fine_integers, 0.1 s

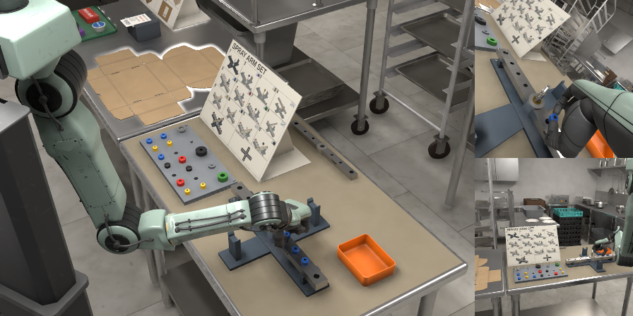R 416 -350 64, 7 -1 -100, 100 -6 7, 5, tips 22 39 128, 24 72 130, 8 54 76, -13 52 67. Base. Camera -636 -864 1265, 66 42 -62, 50 -86 -4
41598,-35022,6415,22502,21143,673,481,2222,3929,12818,2401,7218,13006,806,5423,7555,-1345,5225,6694,0,0,0

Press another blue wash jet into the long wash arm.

41783,-34814,5805,22489,21144,678,0,2403,5284,12254,2615,6021,12415,808,5340,7606,-1343,5229,6687,0,1,-4
